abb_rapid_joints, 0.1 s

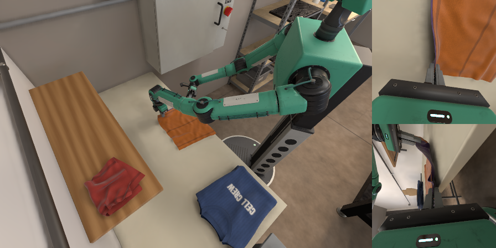R joints 31 15 -40 44 118 -72 -38, 599 -58 795, -3 98 -21, 27 -20 -94, 3. L joints 64 9 -83 36 76 -76 -97, 725 140 832, -12 -2 -99, -82 57 9, 3. Torso joints 782. Base. Camera 405 824 1776, 13 -57 -81, -96 -29 5
T_ROB_R: MoveAbsJ [30.8,15.0,-40.4,44.1,118.1,-72.1,-38.5], vmax, fine, tool0;
T_ROB_R: g_MoveTo 3.2;
T_ROB_L: MoveAbsJ [64.1,9.0,-83.2,36.1,76.4,-76.1,-97.4], vmax, fine, tool0;
T_ROB_L: g_MoveTo 2.8;
Set_torso [781.5];
Set_base [0.0,0.0,0.0];

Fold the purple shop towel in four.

T_ROB_R: MoveAbsJ [28.7,18.9,-41.7,55.6,113.8,-66.0,-36.1], vmax, fine, tool0;
T_ROB_R: g_MoveTo 0.0;
T_ROB_L: MoveAbsJ [64.5,9.8,-82.8,37.3,76.8,-77.6,-97.0], vmax, fine, tool0;
T_ROB_L: g_MoveTo 0.0;
Set_base [0.2,-0.1,0.0];
